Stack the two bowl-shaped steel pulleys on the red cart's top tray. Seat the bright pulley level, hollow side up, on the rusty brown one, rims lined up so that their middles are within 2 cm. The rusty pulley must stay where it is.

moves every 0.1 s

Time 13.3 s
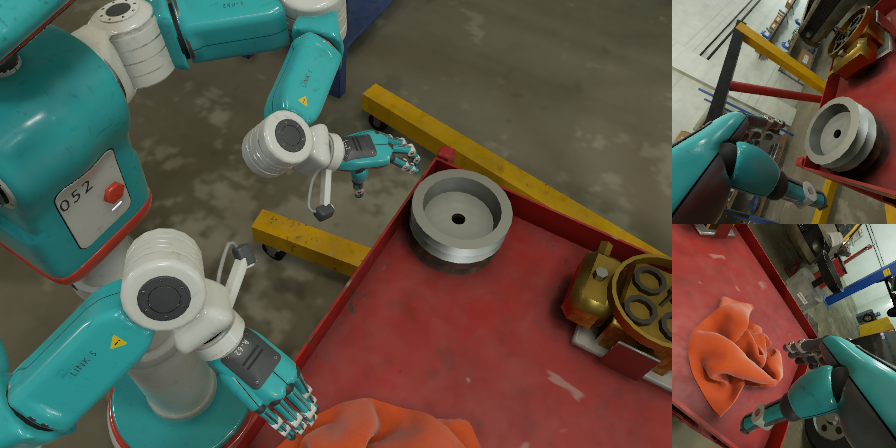C555 R487627295500600500585500447064t510492581i514569582m503570583r492570580l481569568e428615283 L517636363537591517411540477063t509508581i514432582m503430582r492430580l481431568e493604405

hold
hold
hold
hold
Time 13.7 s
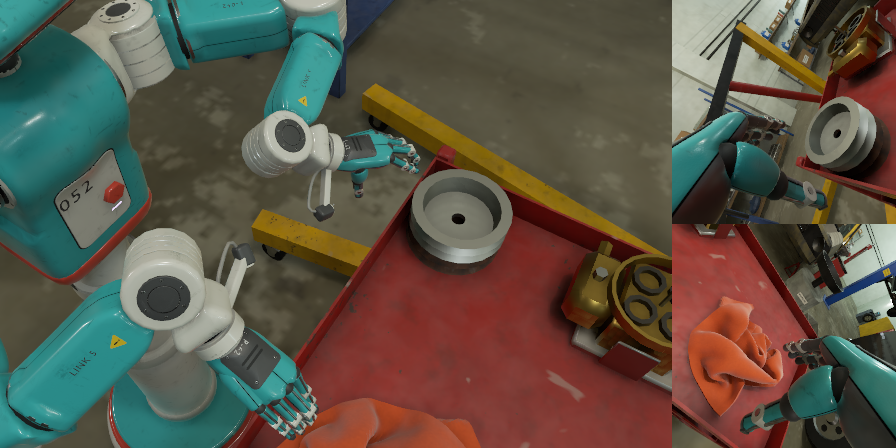C555 R487627295500600500585500447064t510492581i514569582m503570583r492570580l481569568e428615283 L516636363537591517411540477063t509508581i514432582m503430582r492430580l481431568e493604405

hold
hold
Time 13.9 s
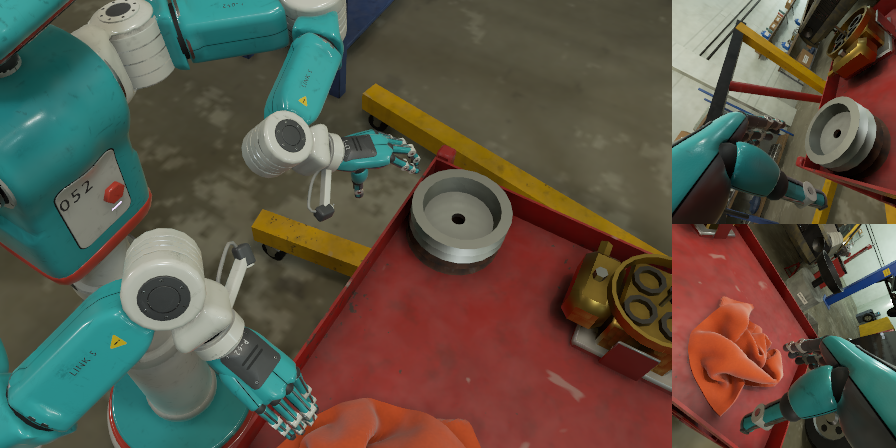C555 R487627295500600500585500447064t510492581i514569582m503570583r492570580l481569568e428615283 L516636363537591517411540477063t509508581i514432582m503430582r492430580l481431568e493604405

hold
hold
hold
hold
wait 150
done
